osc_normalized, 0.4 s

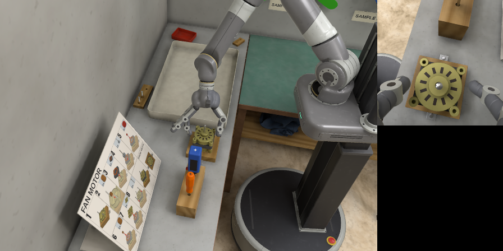R 510 45 110, 0 50 -86, 100 0 0, 93, tips 0 -60 176, 30 122 159, 0 57 178, -30 120 161. Camera 572 1062 1255, 0 -67 -74, -100 -4 3

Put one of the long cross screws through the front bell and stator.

[-0.004, -0.045, 0.182, -0.046, -0.006, 0.026, 0.13, 0.000, 0.023, 0.000, 0.000, 0.000, 0.000, 0.000, -0.080, 0.000, 0.000, 0.000, 0.000]
